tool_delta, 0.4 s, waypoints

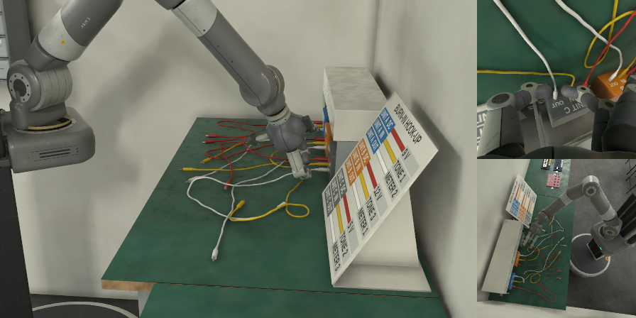R 180 524 1348, 45 84 30, 9 -37 92, 15, tips 0 -20 158, 30 125 157, 0 18 160, -30 125 157. Base. Camera 560, 0 35 94, 100 0 0

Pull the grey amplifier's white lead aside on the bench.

R498500503500500500499t500500500i500500500m500500500r500500500 B500500500
